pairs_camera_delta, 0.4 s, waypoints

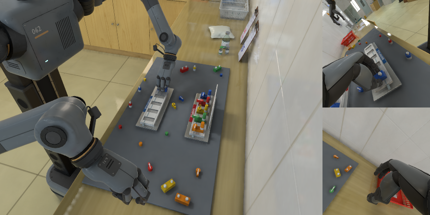R -83 193 527, 0 73 69, 93 26 -27, 60, tips 17 9 123, 27 85 125, 6 85 125, -13 40 66. L 6 -106 1125, -2 73 68, 29 -65 70, 18, tips 17 -29 124, 25 -63 124, 6 -63 124, -13 -42 57. Base. Camera 755, 0 -72 -69

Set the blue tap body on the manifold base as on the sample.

R: position x=+0 y=-1 z=+0 grip=-1 thumb thumb_x=+0 thumb_y=+0 thumb_z=+0 index index_x=+0 index_y=+0 index_z=+0 middle middle_x=+0 middle_y=+0 middle_z=+0 ring ring_x=+0 ring_y=+0 ring_z=+0 | L: position x=+0 y=+2 z=+2 rotation rx=+0.5 ry=+0.4 rz=-0.4 grip=+4 thumb thumb_x=+0 thumb_y=+3 thumb_z=+0 index index_x=+0 index_y=-3 index_z=+0 middle middle_x=+0 middle_y=-2 middle_z=+0 ring ring_x=+0 ring_y=+1 ring_z=+0 | base forward=+0 left=+0 turn_left=+0.0
